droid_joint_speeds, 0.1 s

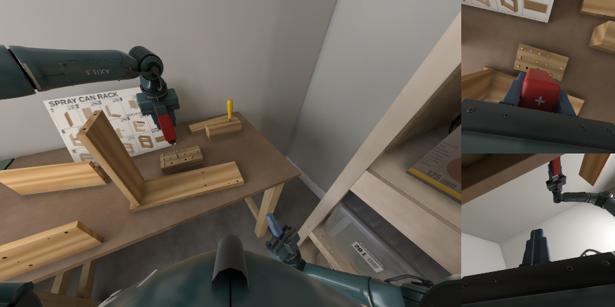R joints 15 34 -80 71 -137 -92 -13, 349 -133 16, 55 46 70, -64 77 -1, 0. L joints 113 33 -114 78 -83 77 -114, 595 231 225, 24 11 -97, 41 -91 0, 42. Torso joints 361. Base. Head 0 42. Camera 113 0 516, 74 0 -67, 0 -100 0

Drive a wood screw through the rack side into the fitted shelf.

[0.00, 0.00, 0.00, 0.00, 0.00, 0.00, 0.00, 1.00, -0.03, 0.02, -0.01, 0.03, -0.03, -0.04, 0.02, 0.71, 0.000, 0.000, 0.000, 0.00, 0.00, 0.00]
